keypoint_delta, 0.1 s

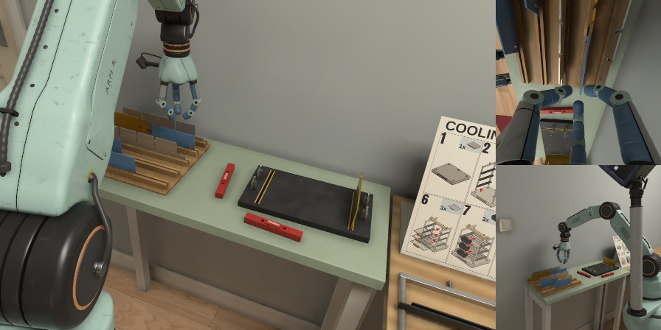R -139 422 823, 1 100 0, 68 0 73, 21, tips 0 -19 146, 16 9 147, -16 9 146. Base. Camera 528, 5 57 82, 100 -8 0

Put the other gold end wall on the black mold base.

R451500522500500494495500509t500500500i499500500m501500500
